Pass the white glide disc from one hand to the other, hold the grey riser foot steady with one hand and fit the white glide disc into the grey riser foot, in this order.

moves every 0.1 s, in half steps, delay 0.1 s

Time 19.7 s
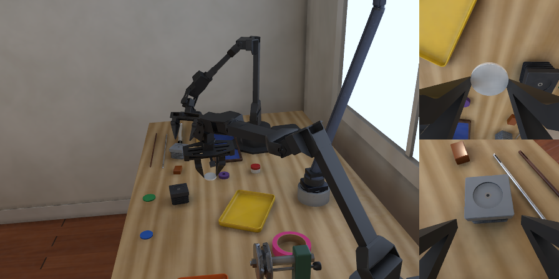C523 R463661619483580442405503532066 L492645517499594534402505483037

R490532475
R490526475
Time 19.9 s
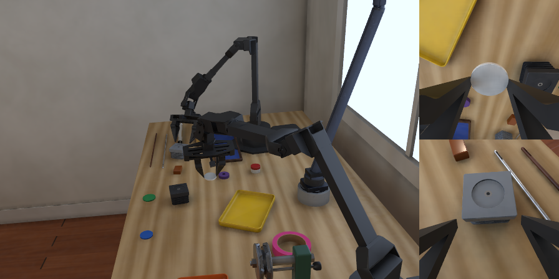C523 R463664618483580442405503532066 L492645517499594534402505483037

R490522475
R492516481
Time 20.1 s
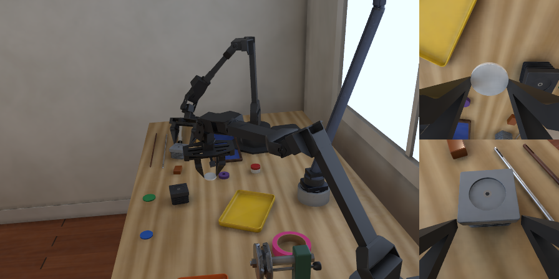C523 R462667616483580442405503532066 L492645517499594534402505483037

R493512486
hold
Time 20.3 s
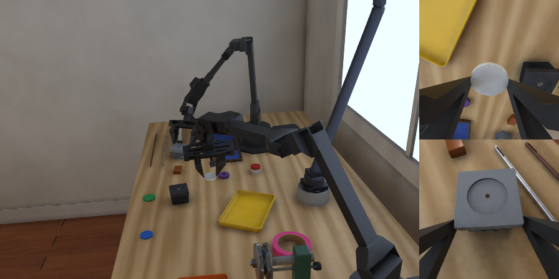C523 R462668615483580442405503532066 L492645517499594534402505483037

hold
R498498494
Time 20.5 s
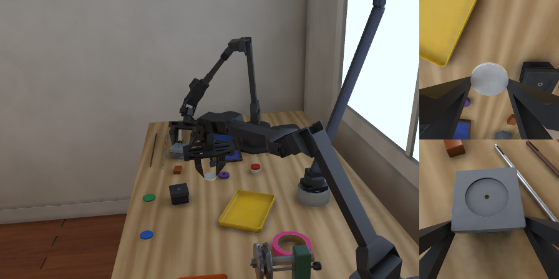C523 R461669615483580442405503532066 L492645517499594534402505483037

R498498494498498501489
hold
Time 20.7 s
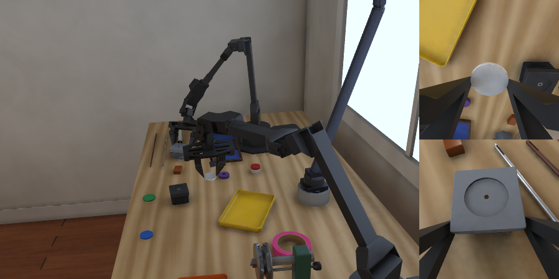C523 R461669615483580442405503532066 L492645517499594534402505483037

hold
hold
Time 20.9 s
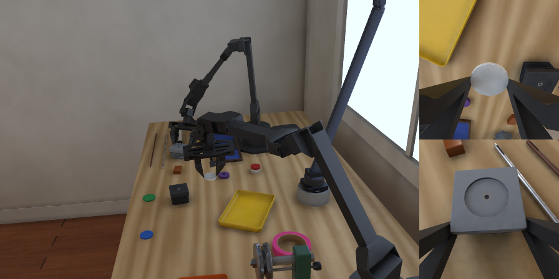C523 R461669615483580442405503532060 L492645517499594534402505483037

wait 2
R498496497498498501490
hold
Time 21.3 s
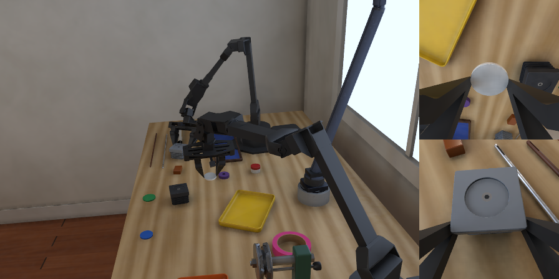C523 R461669615483580442405503532059 L492645517499594534402505483037

hold
hold
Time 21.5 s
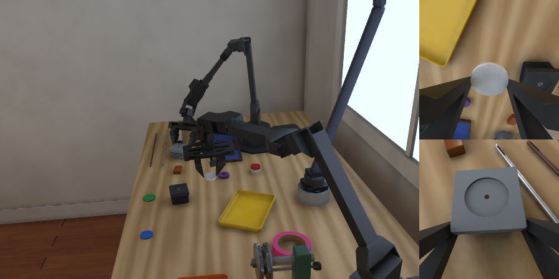C523 R461669614483579441405503531059 L492645517499594534402505483037

R498496497501500502500
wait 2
R492478498501500504500
R487460499502500506500
R488438493
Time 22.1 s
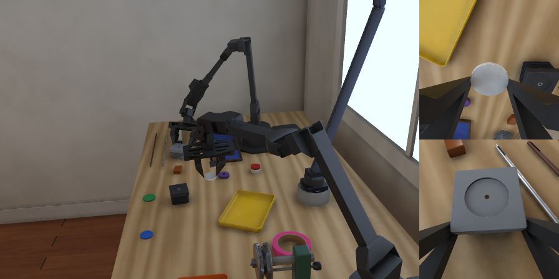C523 R462669615484580442405504532059 L492645517499594534402505483037

R494420480501496509500
R518432447502490506500
